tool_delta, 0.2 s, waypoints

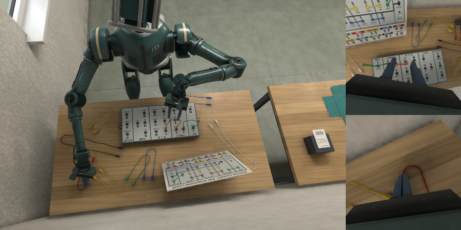R -447 1228 16, -8 75 -66, -99 0 12, 1. L 44 969 342, -11 87 -49, -97 1 24, 38. Base. Camera 1243, 4 94 34, 100 -4 0

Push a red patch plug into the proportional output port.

R500500500500500500505 B500500500
